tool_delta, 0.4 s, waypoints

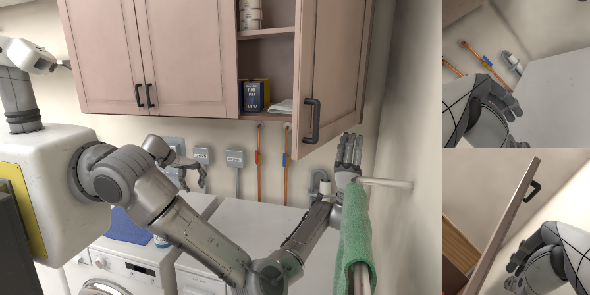R 340 242 730, 32 -81 50, -44 -59 -67, 6, tips 17 40 135, 25 61 136, 6 62 136, -11 63 132. L -133 492 990, 13 99 6, -92 14 -38, 39, tips 14 -23 134, 25 -78 135, 7 -78 135, -11 -79 132. Camera 754, -2 32 95, 100 5 0

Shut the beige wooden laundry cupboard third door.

R546534525499502503501t500499500i500500500m500499500 L500500500500500500499t500500501i500500500m500500500r500500500
